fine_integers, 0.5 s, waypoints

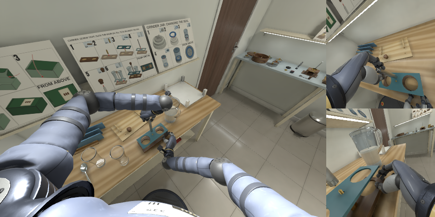R 528 79 32, 65 56 -51, 74 -62 26, 13, tips 17 33 124, 23 61 126, 7 61 124, -10 40 66, -21 39 60. L 506 178 232, 0 0 -100, -16 -99 0, 10, tips 15 -35 124, 24 -58 126, 7 -61 125, -10 -43 56, -22 -42 51. Base. Head 11 48. Camera 126 16 779, 66 13 -74, 20 -98 0
52788,7854,3152,-22423,-12481,-14334,1281,1712,3332,12430,2339,6124,12554,696,6102,12420,-968,3993,6592,-2136,3893,5958,50589,17812,23168,31275,-2571,37,1014,1511,-3457,12445,2395,-5823,12555,662,-6120,12513,-1044,-4268,5598,-2197,-4195,5064,0,0,0,1997,8336

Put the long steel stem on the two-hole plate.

52708,7696,2126,-22481,-12486,-14208,1594,1222,3038,12462,2339,6140,12559,586,6122,12576,-975,4008,6591,-2103,3904,5953,50682,17800,23162,31274,-2573,24,0,1669,-4602,12122,2221,-5193,12358,636,-5556,12294,-1067,-4296,5593,-2145,-4161,5105,-6,0,1,1996,8337
